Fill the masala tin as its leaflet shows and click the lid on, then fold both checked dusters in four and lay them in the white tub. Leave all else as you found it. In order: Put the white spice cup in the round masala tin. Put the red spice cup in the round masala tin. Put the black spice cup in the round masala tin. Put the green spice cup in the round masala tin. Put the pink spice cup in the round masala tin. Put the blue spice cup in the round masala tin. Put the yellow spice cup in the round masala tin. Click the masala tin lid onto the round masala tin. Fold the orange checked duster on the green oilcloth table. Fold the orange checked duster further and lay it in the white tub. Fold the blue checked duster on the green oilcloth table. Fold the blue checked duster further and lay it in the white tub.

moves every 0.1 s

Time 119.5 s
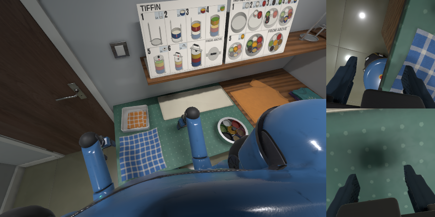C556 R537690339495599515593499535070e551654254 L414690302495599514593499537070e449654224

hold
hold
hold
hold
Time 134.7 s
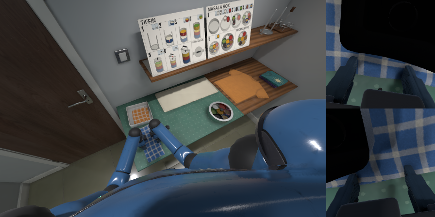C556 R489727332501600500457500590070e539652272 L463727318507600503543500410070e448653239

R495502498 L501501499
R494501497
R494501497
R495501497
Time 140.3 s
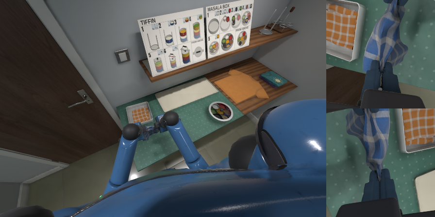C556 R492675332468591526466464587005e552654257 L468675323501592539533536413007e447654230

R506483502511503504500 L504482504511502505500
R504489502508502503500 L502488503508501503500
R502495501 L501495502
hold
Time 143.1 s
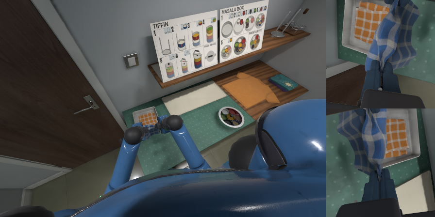C556 R493670332465586537471452583005e556652252 L469670324498587550529548417007e446653227

R499523501e500522500 L499523501e500522499
R499526501e502520498 L499526501e499521498
R501523500e501520498 L500523500e499520498
R501519499e500520499 L500519499e500520499
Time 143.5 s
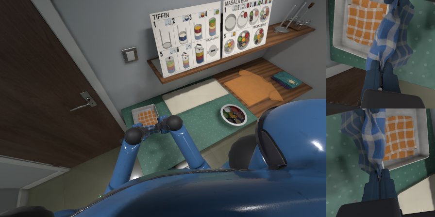C556 R494671332465586537470452583005e557653251 L469672324498587549529548417007e446654226

R501518499e500520500 L500518499e500520500
R500520500e500520500 L500520500e500520500
R500519501e500520500 L500519500e500520501
R500513500e498520502 L499513500e501520503
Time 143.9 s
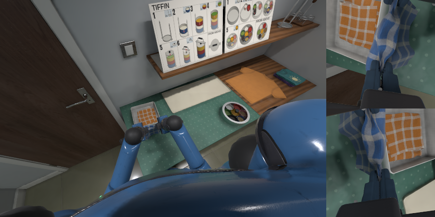C556 R494671332465586537470452583005e556652251 L469671324498587550529548417007e446653226

R500505500e498512502 L499505500e501512503
hold
hold
hold
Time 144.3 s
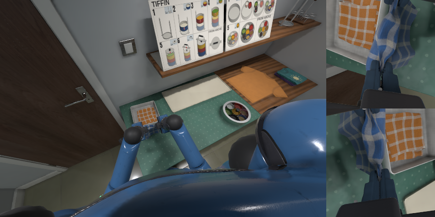C556 R493670332465586537471452583005e556653252 L469670324498587550529548417007e446654227

hold
hold
L500500500
hold
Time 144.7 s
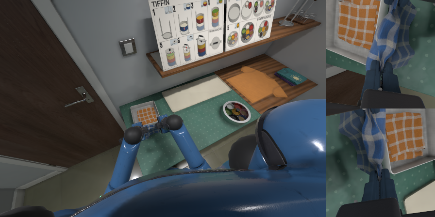C556 R493670332465586537470452583005e556653252 L469670324498587550529548417007e446654227

hold
hold
R496505513 L494506513
R491511527 L489512526
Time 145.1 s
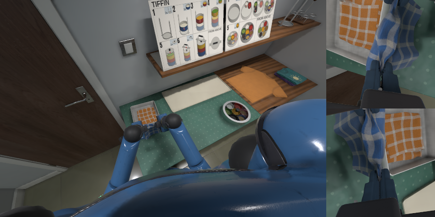C556 R492671337465586537471452583005e555653254 L468671328498587550529548417007e447654229

R488515535500501500500 L486515534500501500500
R487515538 L485515537499501500500
R487513537497501499500 L485514536497500499500
R488512535494501497500 L486512535494500498500
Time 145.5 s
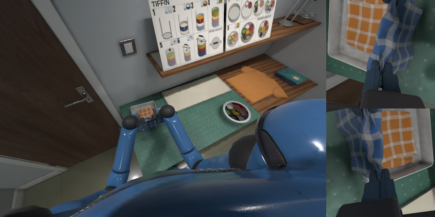C556 R486678352466588534471456585005e547654265 L462678343500589546529544415007e449653240

R489511535492500496500 L487510535491500497500
R489510536491500496500 L487510535490499497500
R489511535490500496500 L487511535490499497500
R490514534489500496500 L488514533489500497500
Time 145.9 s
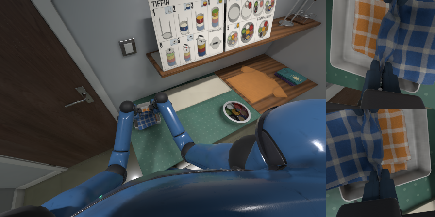C556 R481683367471594521468470590005e536649285 L456683358505594532531529410007e449648259

R491516530489500496500 L490516530489500496500
R492518526489500496500 L491518526489500496500
R493521522488500496500 L491521522488500497500
R494523520488501496500 L492523519488500497500
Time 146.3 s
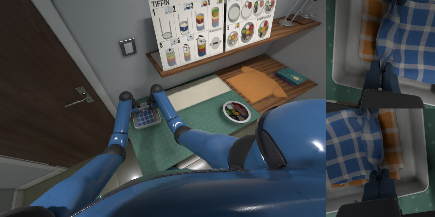C556 R477692378477597504467489594005e528640303 L453692369510598515532511406007e447639279

R495522517490501496500 L494522517490500497500
R496519514492500496527 L494518514492500497525
R498510508495500498500 L496510508495500498500
R500502503 L498502503
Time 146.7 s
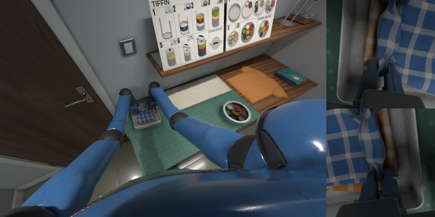C556 R475699383481598493467500595019e522628316 L451699374515599504532499405022e445628292

R501499501 L500499501
R500498501 L500498501
R499499501 L500499501
R499499502 L499499502
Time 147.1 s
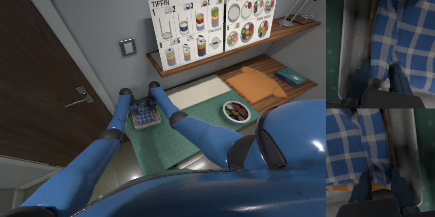C556 R475698384481598494467500595032e522627317 L450699375514599505532500405032e445627294

R498493504 L498493504
R498485505501500500500 L498485505
R499480502504500501500 L500480503504500502500
R501479498508500503500 L501478499508500503500
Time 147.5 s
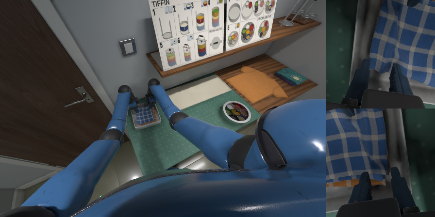C556 R475693385480598496468497595032e522628316 L450693376513599507532503405032e445627292

R503480492512500504500 L503480492512500504500
R504481487514500505500 L505481487514500505500
R505485484515500505500 L506486483515500505500
R505489484514500505500 L506489484514500505500
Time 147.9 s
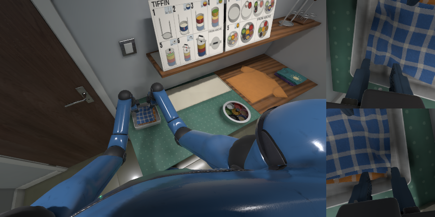C556 R477684380473594518469473591032e528641302 L452685371505595530531526409032e447640277

R504493486511500504500 L505493486511500504500
R503495490508500503500 L504495490509500502500
R501498495505500501500 L501498495505500501500
R500499499
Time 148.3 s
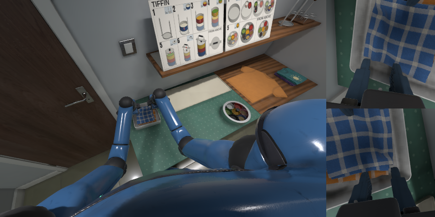C556 R478682377469591528470462588032e533646292 L453682368502592540530537412032e448646267

hold
hold
hold
hold
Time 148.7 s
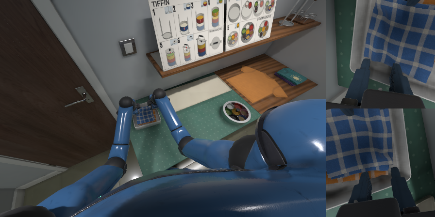C556 R478682376470591528470463588032e533646291 L453683368502592540530537412032e448646266

R501500499 L501499498
R501500499
L501499499
hold
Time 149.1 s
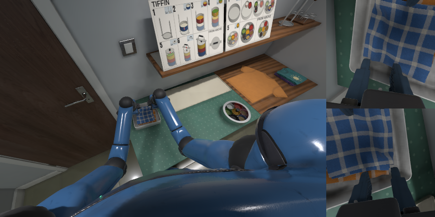C556 R478682376470591528470463588032e533646291 L453682367502592540530537412032e449646266

hold
hold
R504496486502499501500 L504497486502500501500
R509493472504499502500 L509493472504500502500
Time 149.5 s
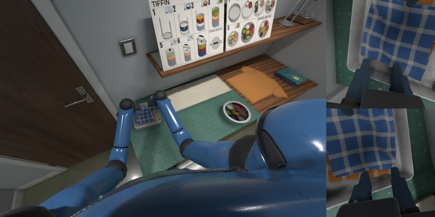C556 R479681372468590530470461587032e535647288 L455682363501591541530539413032e449647263

R513491461506500502500 L512490462506500502500
R515488457507500503538 L513488456507500502538
R518488457507500503500 L510488454507500502500
R522488460506500502500 L505487455506500501500
